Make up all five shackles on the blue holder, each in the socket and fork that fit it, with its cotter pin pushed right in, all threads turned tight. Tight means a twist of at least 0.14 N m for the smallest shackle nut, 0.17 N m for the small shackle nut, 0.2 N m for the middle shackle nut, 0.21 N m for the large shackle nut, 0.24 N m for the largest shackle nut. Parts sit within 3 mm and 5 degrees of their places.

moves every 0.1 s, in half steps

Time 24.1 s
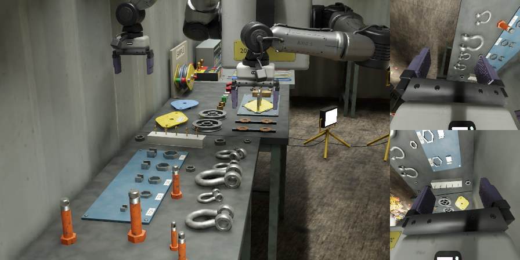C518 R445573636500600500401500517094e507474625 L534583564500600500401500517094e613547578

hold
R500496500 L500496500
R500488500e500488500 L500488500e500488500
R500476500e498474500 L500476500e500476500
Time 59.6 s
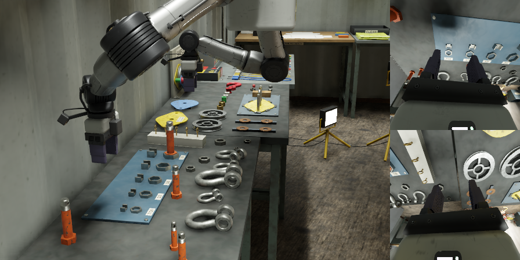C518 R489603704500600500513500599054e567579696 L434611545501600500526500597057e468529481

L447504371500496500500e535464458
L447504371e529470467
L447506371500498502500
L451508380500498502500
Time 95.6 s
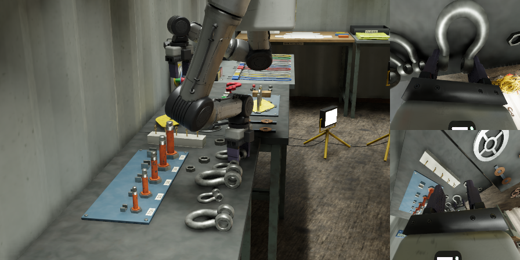C518 R479589699501600500576500565046e554572717 L529646631500600500557500582058e490582562

hold
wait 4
L486474487502500498500
L467446473505500497500
L438430453509500494500e432474431
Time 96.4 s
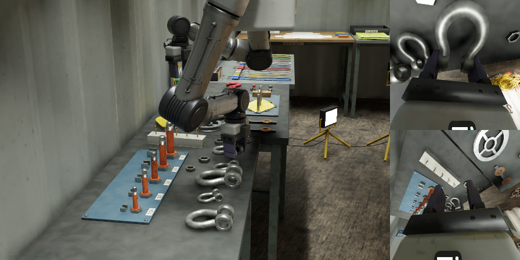C518 R479589699500600499576500565046e554572717 L524638628502600502557497582058e486581557

R499500496 L419424436510502492500
R498500479e496500501 L407422426512502492500
R501500457e487500503 L407424426512502492500
R501500425e472500509 L409426428512500490500
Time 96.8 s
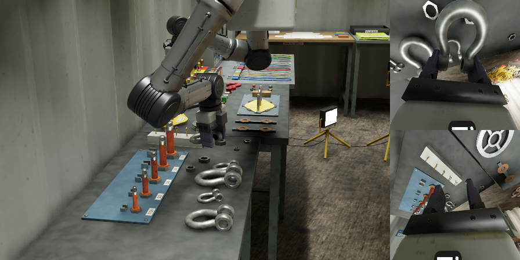C518 R480589693500600500576500565046e552572717 L505622612509599511557486581058e470571536

R500500392e451500510 L410428431513500488500
R500500369e424500511 L421436437519502486500
R502500362e403500505 L439446451527504479500
R502500362e385500493 L467462473540504465500
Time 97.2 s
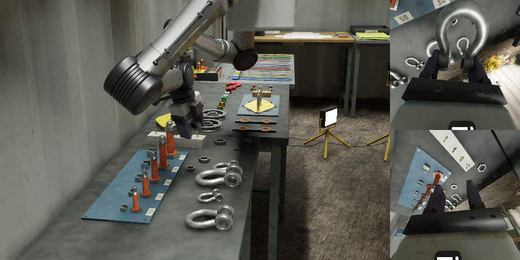C518 R480589665500600500576500565046e538572719 L491610601524594526555465576058e461556513

R500498361e372500478 L486474491552504457500
R501500367e371500461 L498482500556504454500
R501500374e379500445 L499484504556504456500e534496452
R501500376e386500428 L499486506556502456500e569534461
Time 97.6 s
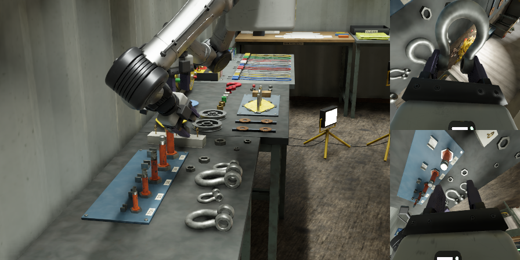C518 R480589638500600500576500565046e511572711 L490606601552564557539424551058e465549498

R503498374e397500414 L503486505556502454500e595562475
R502498380e413500405 L504482501558502455500e589564492
R500498392e424492411 L500480500560502455500
R499500414e432482433 L498482502553500462500
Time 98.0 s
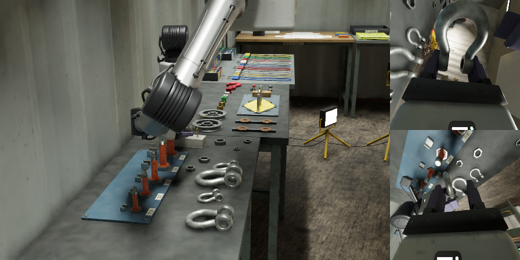C518 R480589614500600500576500565046e492572692 L490603601566517573510401514058e483561496

R499500443e445478458 L497484504538500473500
R500500469e466482479 L500490502522500484500
L500494500509500494500
hold
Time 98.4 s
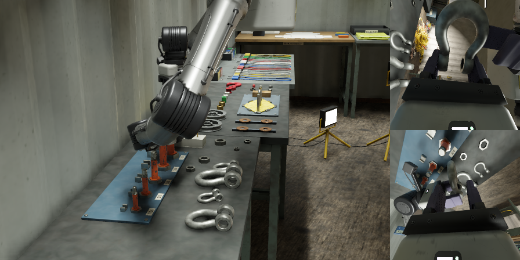C518 R480589609500600500576500565046e484568686 L489601601567500574499400500058e487566499

R498500500
hold
hold
R500500500
L500500500502500500500
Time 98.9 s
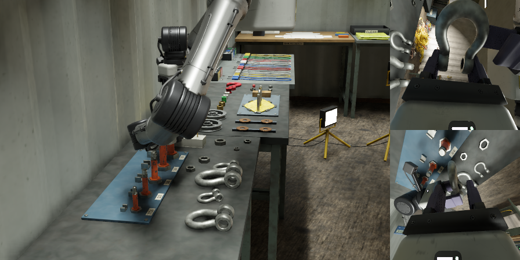C518 R480589608501600500576500565046e484568686 L490601601567500574500400500058e487566499

hold
hold
R501530494e491490506
R500558490500502500500e492490511
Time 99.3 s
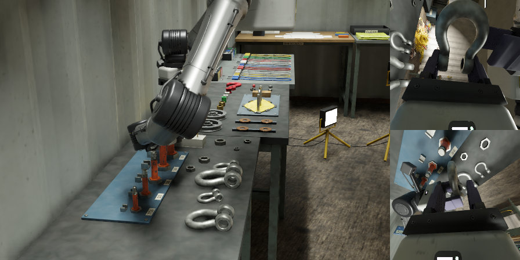C518 R480593608500600500576500565046e483568687 L490601601567500574499400500058e487566499

R499562494e502500509
R500548498
R500526500
hold
